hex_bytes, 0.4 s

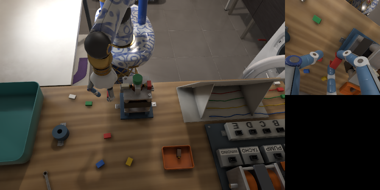R -103 630 388, -1 100 -1, 100 1 10, 34, tips 0 -31 147, 20 8 149, -20 8 150. Camera 789, 5 85 52, 100 -6 0

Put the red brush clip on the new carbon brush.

908A2C53C800800800DEB800800800800800800800800800
